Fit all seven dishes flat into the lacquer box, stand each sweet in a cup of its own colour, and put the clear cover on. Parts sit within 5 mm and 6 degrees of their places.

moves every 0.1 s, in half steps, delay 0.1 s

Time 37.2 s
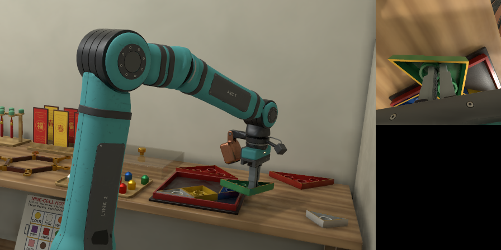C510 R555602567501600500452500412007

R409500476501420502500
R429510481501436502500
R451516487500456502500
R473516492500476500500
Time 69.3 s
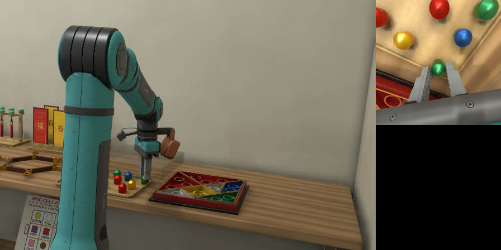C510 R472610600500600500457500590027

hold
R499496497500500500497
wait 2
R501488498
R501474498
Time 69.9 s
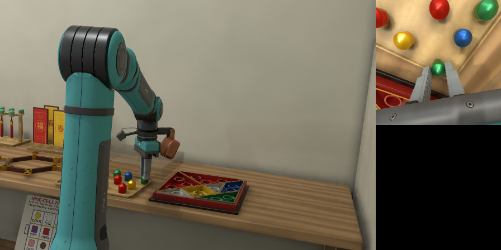C510 R472610600500600500457500590024

R507454494
R519438489
R542440478
R571460463
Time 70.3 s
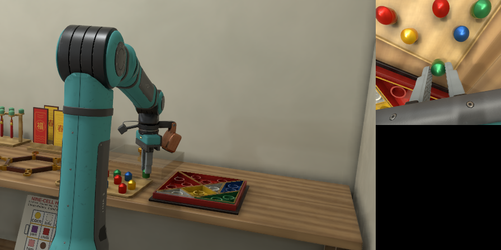C510 R474603600500600500457500590024

R597480449
R615492439
R625496433
R630498431
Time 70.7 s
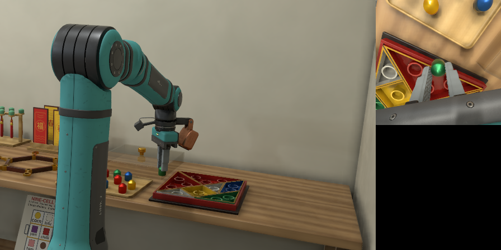C510 R489599592500600500457500590024

R630500431
R630498431
R630498431
R630498431
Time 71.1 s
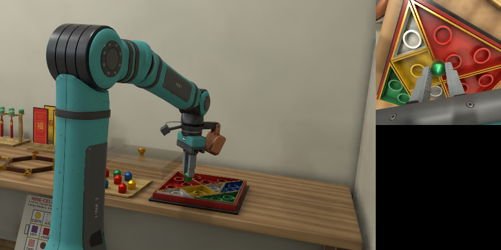C510 R508599582499600500457500590024

R626502434
R620506437
R603514447
R577522459
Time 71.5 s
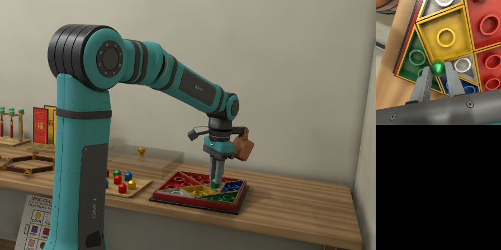C510 R531600570499600500457500590024

R548524474
hold
hold
R501500498
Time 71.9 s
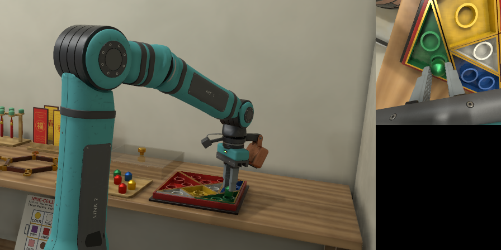C510 R539603566500600500457500590024

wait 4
R497498501
hold
hold
hold
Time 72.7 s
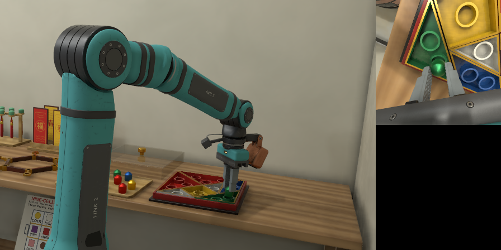C510 R539603566500600500457500590024

hold
R499500497
R499504497
R499508497
R500510500
R500510500
R498510499
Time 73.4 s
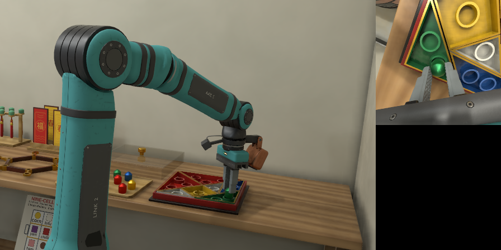C510 R539605566500600500457500590024

R498512499
R498496499
hold
hold
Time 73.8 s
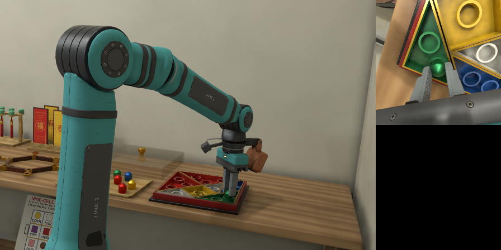C510 R539607566500600500457500590024

R499494497
hold
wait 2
R498502499
R498504499
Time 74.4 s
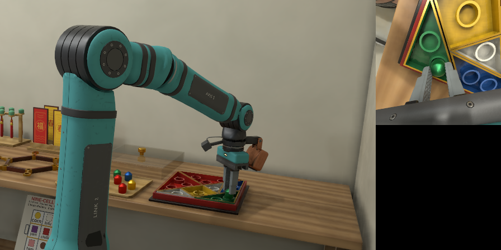C510 R539605566500600500457500590024

R498506499
R498506499
R498506499
R498506499
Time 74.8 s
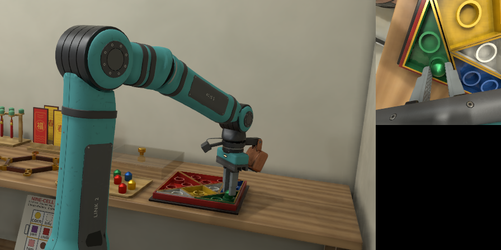C510 R539606566500600500457500590024

R499504497
R499502497
hold
hold
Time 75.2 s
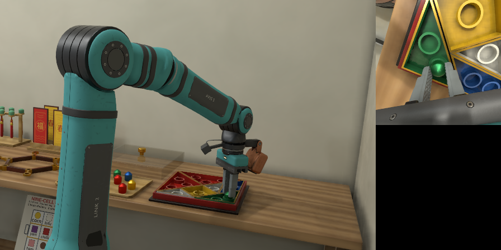C510 R539608566500600500457500590024

R500498500
hold
hold
R498498499500500500507
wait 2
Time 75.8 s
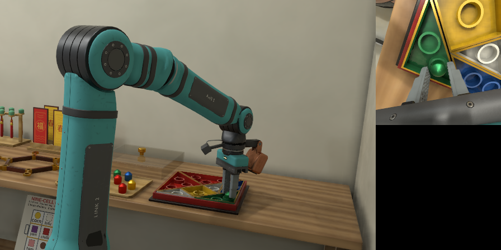C510 R539608566500600500457500590031

hold
R498490499
R498474499
R491458500
R478448500
R450456503
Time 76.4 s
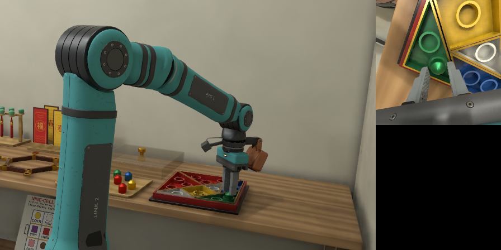C510 R539606566500600500457500590031

R414470508
R379486512
R356494514
R345500515
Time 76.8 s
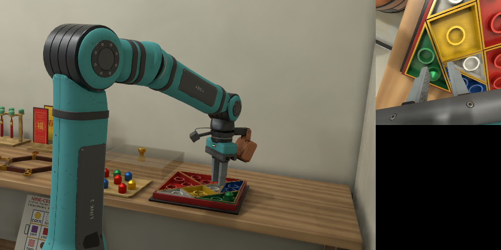C510 R528599568500600500457500590031

R342502516
R339506517
R339510517
R339512517
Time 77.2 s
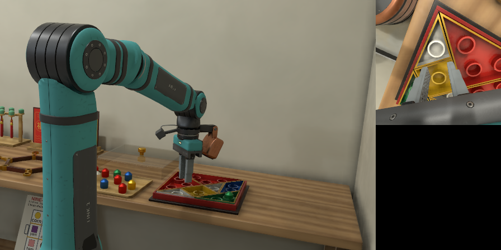C510 R502600570501600500457501590031

R339514517
R345516515
R352514514
R375512512
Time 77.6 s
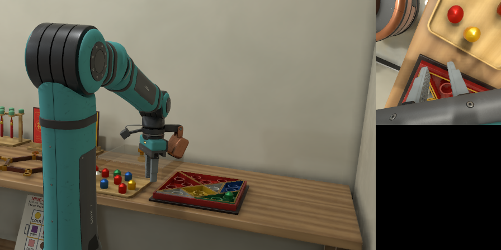C510 R476602574501600500457501590031

R405510508
R440506505
hold
hold
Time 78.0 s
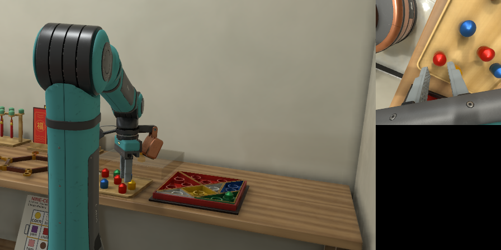C510 R458604575501600500457501590031

hold
hold
hold
R501502498
R501508498
